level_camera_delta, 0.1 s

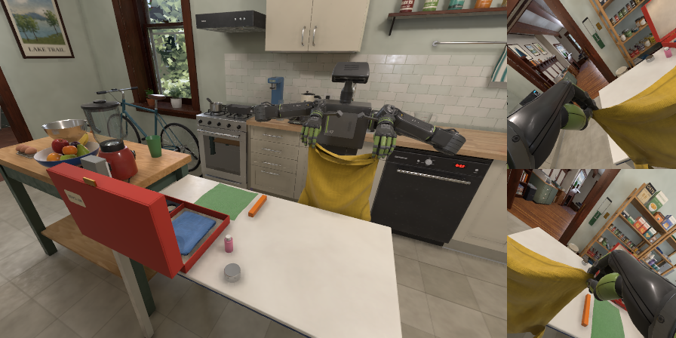R 271 367 974, -16 91 -38, -37 -41 -83, 0, tips 16 49 120, 23 59 126, 5 37 120, -13 47 121, -28 49 109. L 507 365 860, -18 91 -37, 38 41 83, 0, tips 11 -57 117, 22 -54 124, 2 -62 126, -13 -53 122, -28 -55 109. Base. Camera 1469, 0 45 89, 100 -1 0

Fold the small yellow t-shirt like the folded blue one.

R499530497506500497500t505528480i496473487m500498499r500500500l500500500 L498531496506500497500t509478485i498521490m502515494r500500500l500500500 B500500500
